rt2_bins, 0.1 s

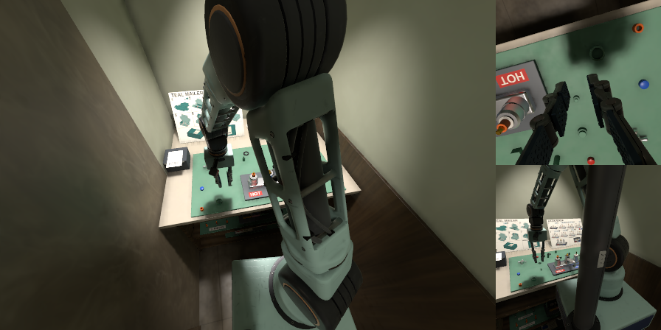R 404 197 147, 0 -1 -100, -12 99 -1, 27. Base. Camera -2 129 712, 66 -5 -75, -8 -100 0

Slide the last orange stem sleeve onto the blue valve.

0 121 143 121 128 128 128 205 128 128 128
